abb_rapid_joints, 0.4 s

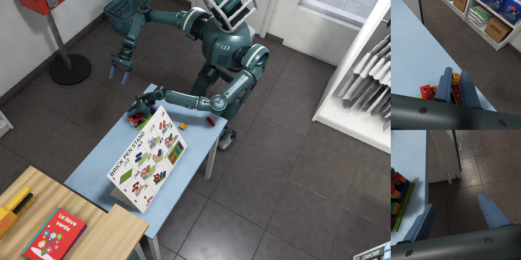R joints 60 72 -57 109 -114 54 24, 554 -329 116, 69 18 -70, 26 -97 0, 72. L joints 74 2 -78 66 -141 47 39, 649 -131 86, 68 -46 -58, -56 -83 -1, 14. Torso joints 280. Base. Camera 1188 724 1447, -43 -33 -84, -66 74 5
T_ROB_R: MoveAbsJ [60.0,72.0,-57.2,109.2,-114.2,54.0,24.0], vmax, fine, tool0;
T_ROB_R: g_MoveTo 72.4;
T_ROB_L: MoveAbsJ [74.0,1.7,-77.8,65.7,-140.7,46.8,38.9], vmax, fine, tool0;
T_ROB_L: g_MoveTo 14.4;
Set_torso [280.2];
Set_base [0.0,0.0,0.0];

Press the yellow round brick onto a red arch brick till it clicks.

T_ROB_L: MoveAbsJ [73.9,1.8,-77.8,65.9,-140.9,46.9,39.0], vmax, fine, tool0;
T_ROB_L: g_MoveTo 29.4;
Set_base [0.1,-0.1,0.0];
